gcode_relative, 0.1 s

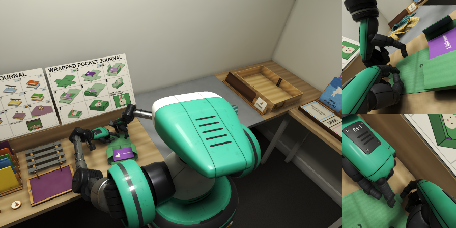R 604 28 16, -20 -5 -98, 95 25 -21, 42, tips 15 8 117, 15 87 118, 6 44 74, -10 41 66, -21 39 60. L 605 109 -11, 8 -28 -96, -24 93 -29, 0, tips 33 -78 94, 29 -112 121, 5 -40 64, -10 -38 59, -22 -38 54. Base. Camera -315 336 1066, 61 -42 -67, -49 -87 10

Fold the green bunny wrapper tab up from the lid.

T1 G91 G1 X-1.1 Y0.2 Z1.6 A0.0 B0.0 C0.0 S40.1
